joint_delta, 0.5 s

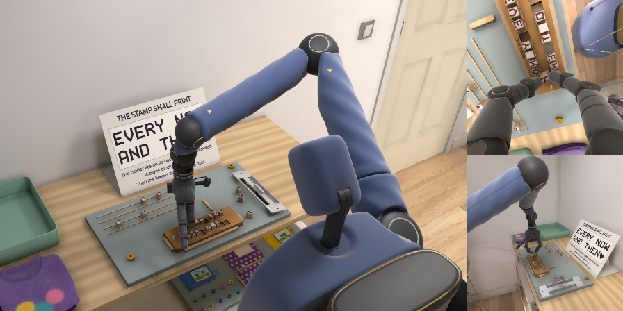R joints 121 16 -115 117 -62 21 29, 622 40 101, -2 0 -100, -94 34 2, 65, tips 0 -17 177, 15 15 178, -15 126 155. Torso joints 550. Base. Camera -498 650 1310, 66 -46 -60, -54 -84 6

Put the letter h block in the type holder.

R499547491549494487575485t500506498i500491497m500500500 B500500500
